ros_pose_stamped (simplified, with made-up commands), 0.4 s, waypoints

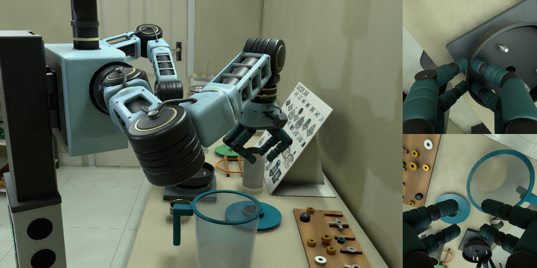R 291 -391 216, 0 0 -100, -98 18 0, 24, tips 19 -20 109, 19 20 109, -19 20 109, -19 -20 109. L 289 -4 68, 3 -5 -100, 51 -86 6, 0, tips 18 7 130, 19 -8 130, -19 -8 130, -19 7 130. Base. Camera -199 -992 521, 48 82 -31, 87 -50 2
right_pose: {position: {x: 0.2907, y: -0.3909, z: 0.2157}, orientation: {x: -0.642, y: 0.767, z: -0.001, w: 0.001}}
right_gripper: {position: 0.0242}
right_thumb: {thumb_x: 0.0186, thumb_y: -0.0201, thumb_z: 0.1093}
right_index: {index_x: 0.0186, index_y: 0.0203, index_z: 0.1090}
right_middle: {middle_x: -0.0186, middle_y: 0.0201, middle_z: 0.1093}
right_ring: {ring_x: -0.0186, ring_y: -0.0198, ring_z: 0.1094}
left_pose: {position: {x: 0.2887, y: -0.0036, z: 0.0681}, orientation: {x: 0.964, y: 0.263, z: 0.006, w: 0.029}}
left_gripper: {position: 0.0000}
left_thumb: {thumb_x: 0.0182, thumb_y: 0.0066, thumb_z: 0.1303}
left_index: {index_x: 0.0186, index_y: -0.0080, index_z: 0.1302}
left_middle: {middle_x: -0.0186, middle_y: -0.0079, middle_z: 0.1302}
left_ring: {ring_x: -0.0186, ring_y: 0.0072, ring_z: 0.1302}
base: {forward: 0.0000, left: 0.0000, turn_left: 0.000}

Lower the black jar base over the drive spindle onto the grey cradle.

right_pose: {position: {x: 0.2905, y: -0.3909, z: 0.2157}, orientation: {x: -0.642, y: 0.767, z: -0.002, w: 0.001}}
right_thumb: {thumb_x: 0.0186, thumb_y: -0.0196, thumb_z: 0.1093}
right_index: {index_x: 0.0186, index_y: 0.0202, index_z: 0.1090}
right_middle: {middle_x: -0.0186, middle_y: 0.0203, middle_z: 0.1095}
right_ring: {ring_x: -0.0186, ring_y: -0.0201, ring_z: 0.1095}
left_pose: {position: {x: 0.2889, y: -0.0036, z: 0.0624}, orientation: {x: 0.964, y: 0.263, z: 0.007, w: 0.031}}
left_thumb: {thumb_x: 0.0183, thumb_y: 0.0042, thumb_z: 0.1293}
left_index: {index_x: 0.0186, index_y: -0.0036, index_z: 0.1282}
left_middle: {middle_x: -0.0186, middle_y: -0.0035, middle_z: 0.1282}
left_ring: {ring_x: -0.0186, ring_y: 0.0032, ring_z: 0.1283}
base: {forward: 0.0001, left: -0.0001, turn_left: 0.000}
